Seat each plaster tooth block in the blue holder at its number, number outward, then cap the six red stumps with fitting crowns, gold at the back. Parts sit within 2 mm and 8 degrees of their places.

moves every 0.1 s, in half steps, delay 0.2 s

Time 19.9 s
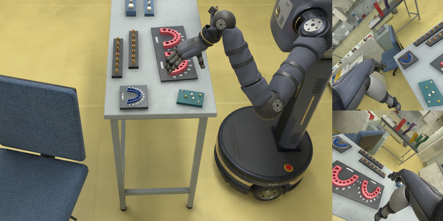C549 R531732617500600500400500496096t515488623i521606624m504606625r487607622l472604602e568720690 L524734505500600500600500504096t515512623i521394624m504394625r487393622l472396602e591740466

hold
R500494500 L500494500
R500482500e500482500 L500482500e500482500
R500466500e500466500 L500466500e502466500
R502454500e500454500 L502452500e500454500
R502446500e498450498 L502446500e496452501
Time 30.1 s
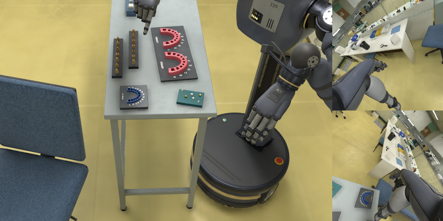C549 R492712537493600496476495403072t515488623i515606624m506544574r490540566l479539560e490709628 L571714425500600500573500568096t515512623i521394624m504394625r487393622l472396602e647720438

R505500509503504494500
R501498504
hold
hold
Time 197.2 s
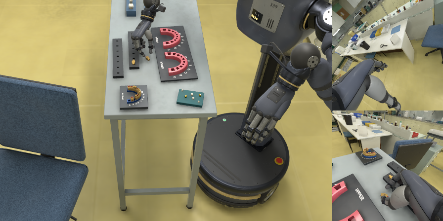C549 R488787585530587460420500441011t515529625i515565626m507543574r490540565l478539559e530702673 L571714424500600500573500568096t515512623i521394624m504394625r487393622l472396602e647720438

R500520500500502500500
R500518500
R500516500
R500512500
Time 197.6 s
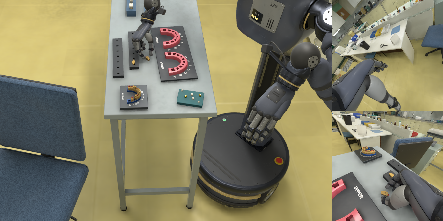C549 R488791585529587459419500441011t515529625i515565626m507543574r490540565l478539559e529703672 L571714425500600500573500568096t515512623i521394624m504394625r487393622l472396602e647720438

R500508500
hold
R502506500t499500499
hold
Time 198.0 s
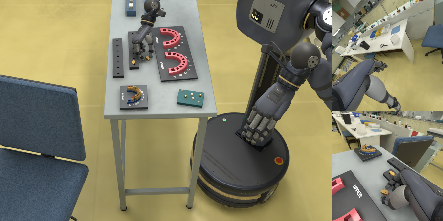C549 R488793585529587460419500442010t516529625i515565626m507543574r490540565l478539559e528705672 L571714424500600500573500568096t515512623i521394624m504394625r487393622l472396602e647720438

Ri499500499
Rt499504500i500495500
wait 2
Rt499504500i500494499
Rt499504500
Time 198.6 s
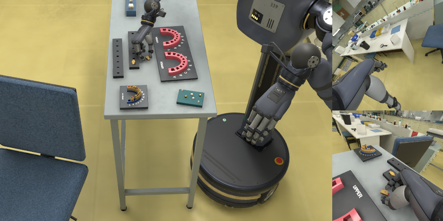C549 R487793585529587459419499442007t516531624i515563626m507543574r490540565l478539559e528705672 L571714424500600500573500568096t515512623i521394624m504394625r487393622l472396602e647720438

R502506502t499502500i500498500
Rt500510497i502489497m500500499r500500499l500500499
Rt501519493i504480492m500500497r500500497l501500497
Rt501522491i504478490
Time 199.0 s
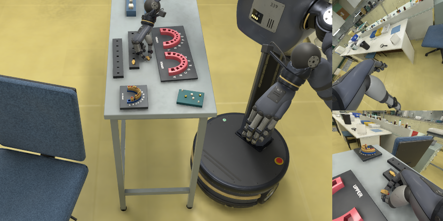C549 R488794585529587459419500442002t516534624i516558625m507543574r490540565l478539559e528705672 L571714425500600500573500568096t515512623i521394624m504394625r487393622l472396602e647720438

Rt500518493i502482492m500500497r500500497l501501497
Rm500500497r500500497l501501498
Rt500516494i502484493m500500497l500500498
Rt500515495i503485494m500500497r500500497l500500498
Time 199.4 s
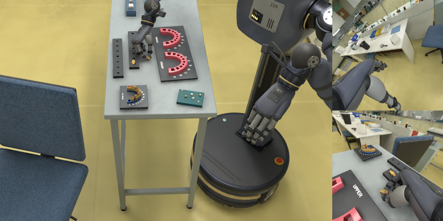C549 R488794585529587460419500442000t517536624i517556625m507543571r490540562l479539556e528705672 L571714424500600500573500568096t515512623i521394624m504394625r487393622l472396602e647720438

Rt500514495i502486494m500500497l500500498
Ri501486495m500500497r500501497l500501498
Rt499511497i501488496m500500497l500501498
Rt500509497i502491497
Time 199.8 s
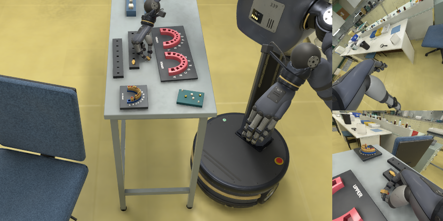C549 R488794585529587460419500442000t517536624i517556625m507543567r490540559l479540553e528705672 L571714424500600500573500568096t515512623i521394624m504394625r487393622l472396602e647720438

R500502500t499508498i501493498m500501498r499501499l500501499
R502498500t499507498i501494498
R502494500t499506498i500495498r499502499
R500484500t500504499i501496498m500500501r500501500l500500501
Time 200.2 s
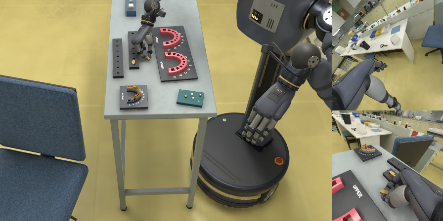C549 R488794585529587460419500442000t517535624i517556625m507544564r490541557l478541551e528705672 L571714424500600500573500568096t515512623i521394624m504394625r487393622l472396602e647720438

R500474500t500503499i500497499m500500502r500500502l501499502
R500466500m500500503r500499503
R500464500m500500503l501499502
R500460502
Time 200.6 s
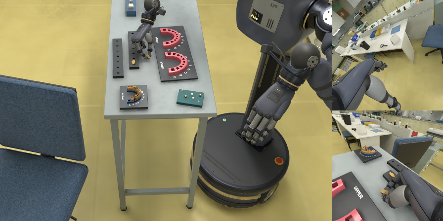C549 R488790585529587460419500442001t516535624i516557625m507544564r490542557l478541552e529703672 L571714424500600500573500568096t515512623i521394624m504394625r487393622l472396602e647720438

R498454502
R497448504
R497444506502500500500
R493438509511506506500
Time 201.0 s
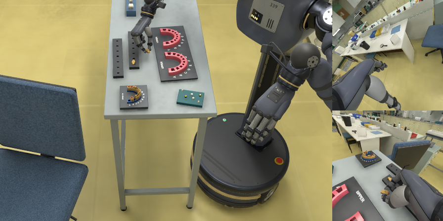C549 R487780585529587460419500442001t516535624i516557626m507544567r490542559l479540554e534698675 L571714424500600500573500568096t515512623i521394624m504394625r487393622l472396602e647720438

R488434512523510510500e516460504
R481440519539514510500e510476504
R467450527551518508500
R458474536557522501500
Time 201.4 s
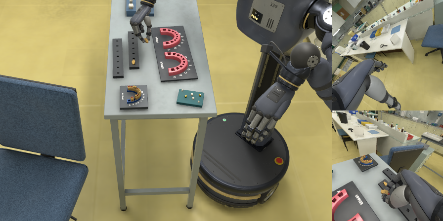C549 R486769588524591467417502445001t516535624i516557625m507544567r490542559l479540554e538693676 L571714425500600500573500568096t515512623i521394624m504394625r487393622l472396602e647720438

R454498537559522497500
R459522532557520495500t501504499i501495498r500500501l500500501
R468538525557518497500
R479548515554518502500
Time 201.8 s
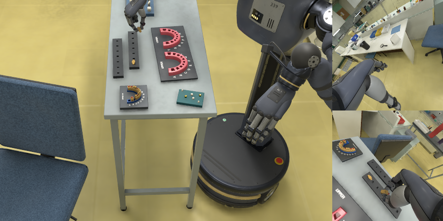C549 R476763597520598507409521465001t516535624i516557625m507544567r490542560l479540554e525692671 L571714424500600500573500568096t515512623i521394624m504394625r487393622l472396602e647720438

R489550508551518510500
R495550503550516518500
R498550500551514524500
R501548496551512526500
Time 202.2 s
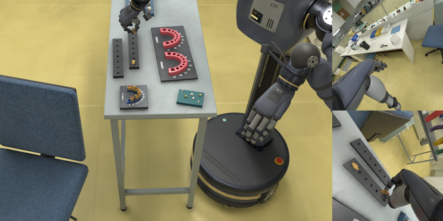C549 R472772602519590540404526488001t516535624i516557625m507544567r490542560l478540555e508697657 L571714424500600500573500568096t515512623i521394624m504394625r487393622l472396602e647720438

R501544494553512526500
R503540496553512522500e443554396
R503538494552512516500e453548396
R501532494543512509500e459522397
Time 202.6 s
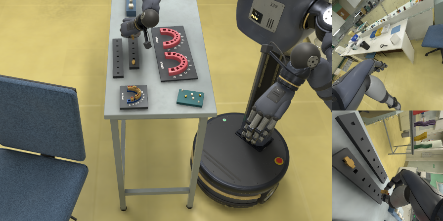C549 R471780602510575565401510503001t516535624i516557625m507544567r490542560l478540555e497705643 L571714424500600500573500568096t515512623i521394624m504394625r487393622l472396602e647720438

R500526498532512503500i500497499e469504412
R498512500516508500500e484496449
R500504500506502499500e495498483
Re498498498
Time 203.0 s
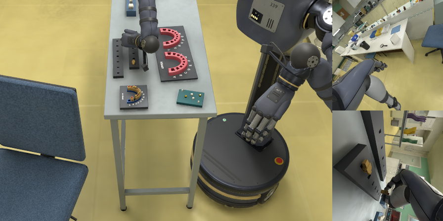C549 R471786602511552585401500513001t516535624i516557625m507544567r490542560l478540555e489711622 L571714424500600500573500568096t515512623i521394624m504394625r487393622l472396602e647720438

hold
hold
R500506498500502500500
R501510496502502502500
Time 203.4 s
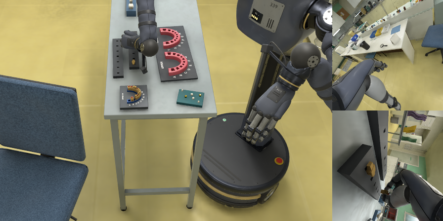C549 R471786603512550586401500514001t516535624i516557625m507544567r490542560l478540555e488711620 L571714425500600500573500568096t515512623i521394624m504394625r487393622l472396602e647720438

R499512496
R498510498
R500508500
hold
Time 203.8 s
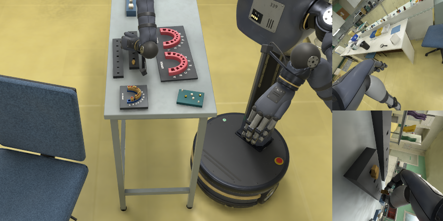C549 R471788602513549586401499515001t516535624i516557625m507544567r490542560l478540555e488712618 L571714424500600500573500568096t515512623i521394624m504394625r487393622l472396602e647720438

R500502500
R500502500
hold
hold
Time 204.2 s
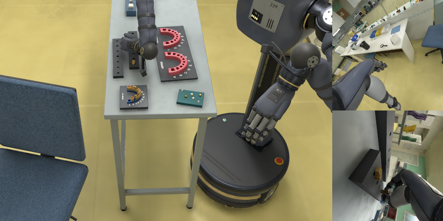C549 R471789602513549586401499515001t516535624i516557625m507544567r490542560l478540555e488713617 L571714424500600500573500568096t515512623i521394624m504394625r487393622l472396602e647720438

hold
R500502500
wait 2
R500502502
hold
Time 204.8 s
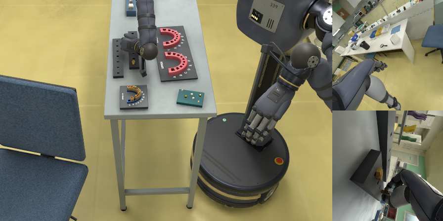C549 R471790602513549586401499515001t516535624i516557625m507544567r490542560l478540555e488713617 L571714424500600500573500568096t515512623i521394624m504394625r487393622l472396602e647720438

hold
R500502500
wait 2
R500502500
R500504500
hold
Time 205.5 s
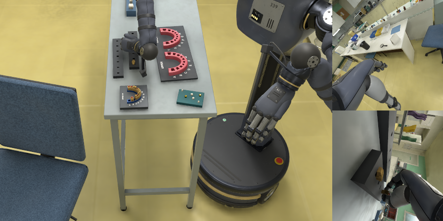C549 R471790602513549586401499515001t515535624i516557625m507544567r490542560l478540555e488713617 L571714424500600500573500568096t515512623i521394624m504394625r487393622l472396602e647720438

hold
hold
Rt501502500i500498500
Rt500501500i500499500
Rt500498500i500501500
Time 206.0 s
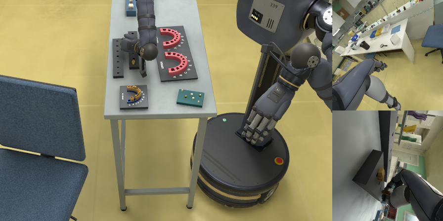C549 R471790602513549586401499515001t515535624i516557625m507544567r490542560l478540555e488713617 L571714424500600500573500568096t515512623i521394624m504394625r487393622l472396602e647720438

Rt500497500i500503500
Rt500496500i499504500
Ri499505500
Rt500498500i499504500m500499503r500500502l500500502
Rt500498500i500503500m499499505r500498503
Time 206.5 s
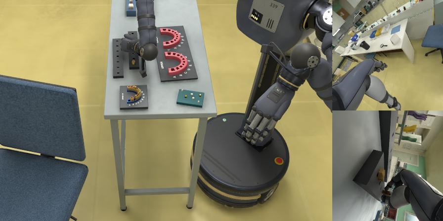C549 R471790602513549586401499515006t515532624i516560625m507544567r490542560l478540555e488713617 L571714424500600500573500568096t515512623i521394624m504394625r487393622l472396602e647720438

Ri500502500m499500505r500498503
Rm500500502r500499503l500500502
Rm500500502
Rm500500502r500500502
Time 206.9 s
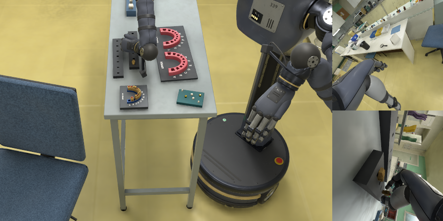C549 R471790602513549586401499515010t515529624i515565625m506544572r490540564l478540557e488713617 L571714424500600500573500568096t515512623i521394624m504394625r487393622l472396602e647720438

Rr500500501l501500501
hold
Rl501499501
R502496502
R502490502
R500482500
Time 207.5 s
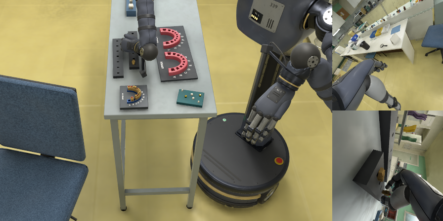C549 R471790602513549586401499515010t515529624i515565625m506544574r490540566l479539559e488713617 L571714424500600500573500568096t515512623i521394624m504394625r487393622l472396602e647720438

R500472500e496476501
R500466500e493464495
R500462500e493458495
R500468500e496468501
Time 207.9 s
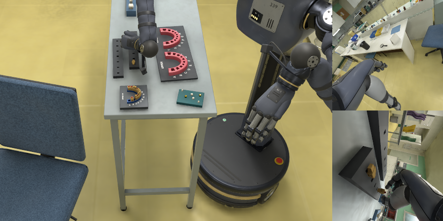C549 R471785602512549586401499515010t515529624i515565625m506544574r490540566l479539559e487708618 L571714424500600500573500568096t515512623i521394624m504394625r487393622l472396602e647720438

R500476500500502500500e498478502
R500486500e498488498
hold
hold
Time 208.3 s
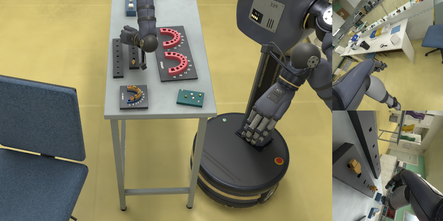C549 R471779602513550586401499516010t515529624i515565625m506544574r490540566l479539559e486704618 L571714424500600500573500568096t515512623i521394624m504394625r487393622l472396602e647720438

hold
R502492502478486501500t500499500i500501500
R503486505455472501500
R507482509448468498500
R507482509451470492500
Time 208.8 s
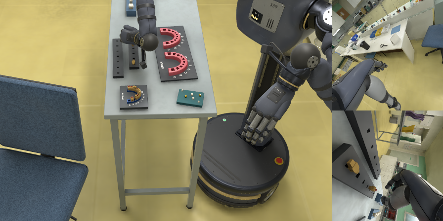C549 R471779602510554583401499512011t515529624i515565625m506544574r490540566l479539559e487702621 L571714424500600500573500568096t515512623i521394624m504394625r487393622l472396602e647720438

R503480507455470489500
R499478504461470488500
R499476504468470485500
R499476504472470484500
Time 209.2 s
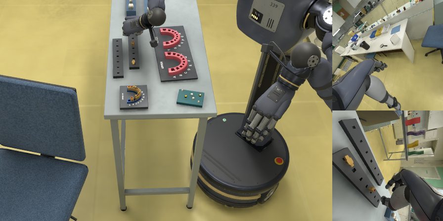C549 R471776602497581559401504488012t515528624i515566625m506544574r490540566l479539559e500698648 L571714425500600500573500568096t515512623i521394624m504394625r487393622l472396602e647720438

R499474504476468484500
R497474506480468485500
R497476508484470485500
R495482507488468486500
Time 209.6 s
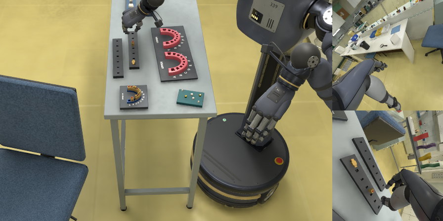C549 R471771602495592540407511465012t515528624i515566625m506544574r490540566l479539559e518700666 L571714424500600500573500568096t515512623i521394624m504394625r487393622l472396602e647720438

R495498507489468490500
R497516506491468495500
R499526506490466496500
R499526504490466498500
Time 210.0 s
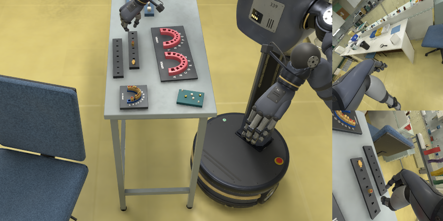C549 R470768603496595530420515442012t515528624i515566625m506544574r490540566l479539559e529701672 L571714424500600500573500568096t515512623i521394624m504394625r487393622l472396602e647720438

R501524504488466498500
R502522502488466498500
R501520504488466498500
R499518504488466498500
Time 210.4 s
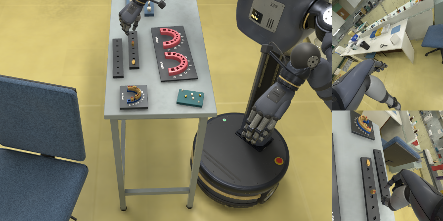C549 R470774604491598520440510421012t515528624i515566625m506544574r490540566l479539559e534699675 L571714424500600500573500568096t515512623i521394624m504394625r487393622l472396602e647720438

R499518504486466496500
R499516504487466492500
R498514502489466490500
R496512499490466488500
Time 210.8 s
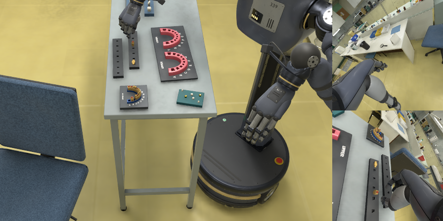C549 R470777604490599510459505409012t515528624i515566625m506544574r490540566l479539559e533697675 L571714424500600500573500568096t515512623i521394624m504394625r487393622l472396602e647720438

R498514500492472487500
R500512500496480489500
R500508500499488494500
hold
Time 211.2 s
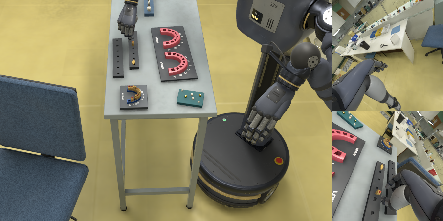C549 R470781604497600501481500402012t515528624i515566625m506544574r490540566l479539559e529700673 L571714424500600500573500568096t515512623i521394624m504394625r487393622l472396602e647720438

hold
hold
R504508499500504500500
R507516497500508500500
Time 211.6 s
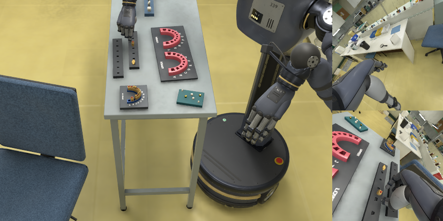C549 R470782604500600500486500401012t515528624i515566625m506544574r490540566l479539559e527700671 L571714424500600500573500568096t515512623i521394624m504394625r487393622l472396602e647720438

R509522497e502506500
R506520499500502500500
R504518501
R502516500
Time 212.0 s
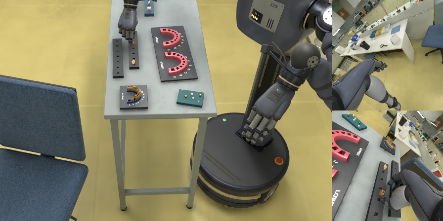C549 R471785604500600500483500401012t515528624i515566625m506544574r490540566l479539559e527701671 L571714424500600500573500568096t515512623i521394624m504394625r487393622l472396602e647720438

R500512500
R500506498
R500502500
hold
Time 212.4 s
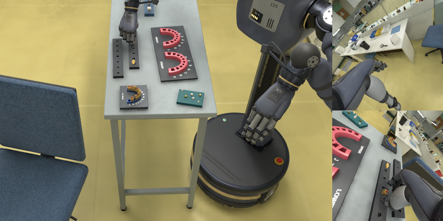C549 R471788604500600500483500402012t515528624i515566625m506544574r490540566l479539559e526701671 L571714424500600500573500568096t515512623i521394624m504394625r487393622l472396602e647720438

R500500500
hold
Rt500504500i500496500
Rt500505500i500495500
Ri500495500
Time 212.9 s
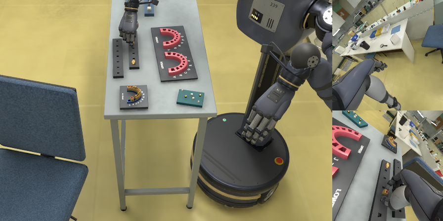C549 R471788603500600500483500402012t515528624i515566625m506544574r490540566l479539559e526701671 L571714424500600500573500568096t515512623i521394624m504394625r487393622l472396602e647720438

Ri500498500
Rt501507498i501492498m500500499r500500499l500500499
Rt500502500i500498500m499500500r500501500l500500501
Rt501506498i501493498m500500499l500500499
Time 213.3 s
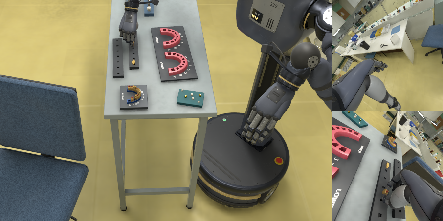C549 R471788603500600500483500402005t515533624i516561626m506544574r490540566l479539559e526701671 L571714424500600500573500568096t515512623i521394624m504394625r487393622l472396602e647720438

Rt501513496i502486495m500500497r500500497l500500498
Rt502517494i503482493r500500497l501500497
R500498500t502515495i503485494m500500497r500500497
R500494500t501515495m500500497r500500497l501501498
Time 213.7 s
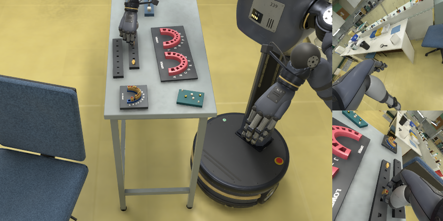C549 R471788603500600500483500402002t515534624i516558625m506544571r490540563l479539557e526701671 L571714424500600500573500568096t515512623i521394624m504394625r487393622l472396602e647720438

R500486500t501513496i502487495m500500497l501500498
R502480500m500500497r500500497l500500498
R502486500i502488496m500500497r500500497l500500498
Rt502512496i502489496m500500497l500500498
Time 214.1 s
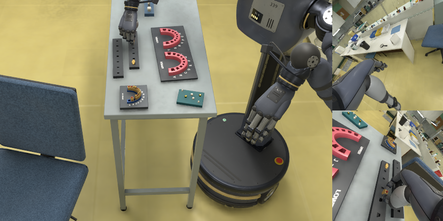C549 R471786603500600500483500402002t515534624i516558625m506544568r490540561l479540555e526701671 L571714424500600500573500568096t515512623i521394624m504394625r487393622l472396602e647720438

Rm500500497r500501497l500501498
Rt502511497i501490497m500500497l500501498
R500498500t501509497i501491497m500501498
R500482498500498500500t501507498i501493498m500501498r499501499l500501499
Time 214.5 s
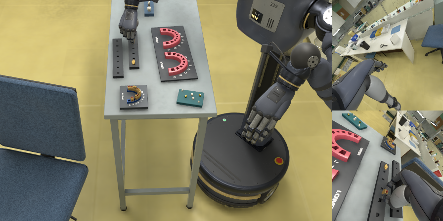C549 R471785603500600500483500402002t515534624i516558625m506544565r490541558l479540552e527701671 L571714424500600500573500568096t515512623i521394624m504394625r487393622l472396602e647720438

R501466494500494500500t501505499i501494498m500501500r499502499
R499454480500492500500i501495498m500500501r500501500l500501500
R500450462500492500500t500504499i500496499m500499502r500501501l500500501
R500456435502492500500m500499502r500500502l501499502
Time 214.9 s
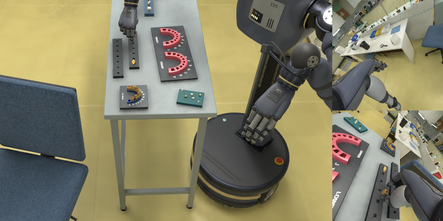C549 R471779602500600500486500401003t515534624i516558625m506545563r490542556l478542551e528700672 L571714425500600500573500568096t515512623i521394624m504394625r487393622l472396602e647720438

R499468413502492498500i500497499m500499502r500499502l501499502
R498482392500492498500t501503499m500500502r500499502l501499502
R498492382500492500500m500500502
R501498377500490500500m500500502r500500502l500500501
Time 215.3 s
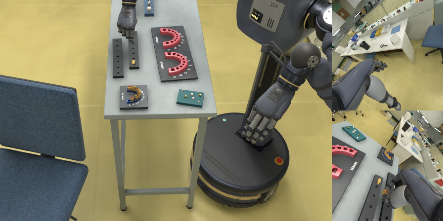C549 R471772587500600501491501400003t515534624i516559625m506544566r490542558l479541553e522699668 L571714425500600500573500568096t515512623i521394624m504394625r487393622l472396602e647720438

R501500375500490500500l500500501
R501500375500492502500
R499498376500492502500m500500501e430490404
R500498383500492500500e438490401
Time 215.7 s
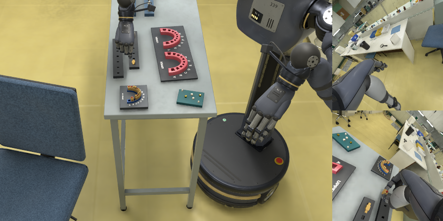C549 R471772560501600502498502400003t515533624i516559625m507544568r490541561l478540555e504697653 L571714424500600500573500568096t515512623i521394624m504394625r487393622l472396602e647720438

R499498389500492500500e452492402
R501500399500492502500e461496409
R500502409500492502500e470498417
R500508421500492500500e478502422
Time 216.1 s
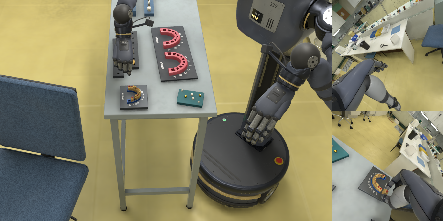C549 R471772535501600502505502400003t515533624i516559625m507544568r490541561l478540555e491695631 L571714424500600500573500568096t515512623i521394624m504394625r487393622l472396602e648720438

R500516433500492500500
R501526452500490502500
R501534468500492502500
R500534484500494500500
